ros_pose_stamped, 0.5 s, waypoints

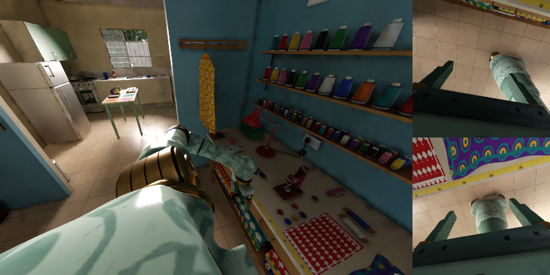R 475 6 304, 0 0 -100, 0 -100 0, 110. L 321 423 342, 0 0 -100, 0 -100 0, 110. Base. Head 72 32. Camera 47 87 937, 26 81 -53, 95 -31 0
right_pose: {position: {x: 0.4749, y: 0.0056, z: 0.3038}, orientation: {x: 1.000, y: -0.001, z: 0.000, w: 0.001}}
right_gripper: {position: 0.1100}
left_pose: {position: {x: 0.3211, y: 0.4232, z: 0.3416}, orientation: {x: 1.000, y: -0.001, z: 0.000, w: 0.001}}
left_gripper: {position: 0.1100}
base: {forward: 0.0000, left: 0.0000, turn_left: 0.000}
head: {pan: 1.258, tilt: 0.557}

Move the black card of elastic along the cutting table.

right_pose: {position: {x: 0.4752, y: 0.0050, z: 0.3037}, orientation: {x: 1.000, y: -0.001, z: 0.000, w: 0.000}}
left_pose: {position: {x: 0.3214, y: 0.4226, z: 0.3417}, orientation: {x: 1.000, y: -0.001, z: 0.000, w: 0.000}}
base: {forward: 0.0028, left: 0.0120, turn_left: 0.001}
head: {pan: 1.255, tilt: 0.558}
